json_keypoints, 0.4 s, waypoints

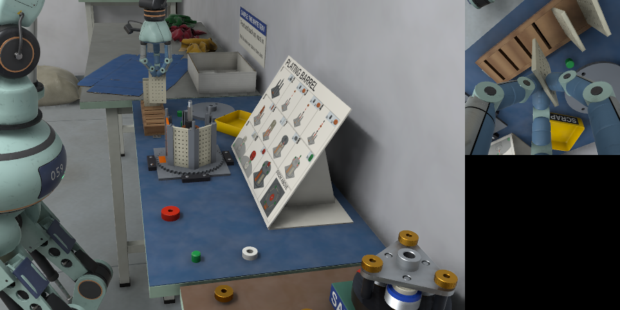R 236 332 151, 1 1 -100, 73 68 1, 1, tips 0 -8 146, 9 6 147, -6 2 145. Base. Camera 585 -1061 556, -8 90 -43, 99 10 3
{"arm": {"points": [235.2, 330.7, 270.9, 228.0, 324.8, 150.8, 243.7, 339.3, 151.0], "thumb": [0.0, -7.8, 146.2], "index": [9.5, 6.5, 146.7], "middle": [-6.4, 2.1, 145.5]}, "base": [0.0, 0.0, 0.000]}

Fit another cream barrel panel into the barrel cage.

{"arm": {"points": [290.5, 299.9, 309.6, 281.7, 295.7, 189.6, 300.6, 304.9, 189.7], "thumb": [0.0, 5.7, 138.6], "index": [-8.6, -5.0, 134.7], "middle": [10.2, -5.4, 134.4]}, "base": [0.1, -0.2, 0.000]}
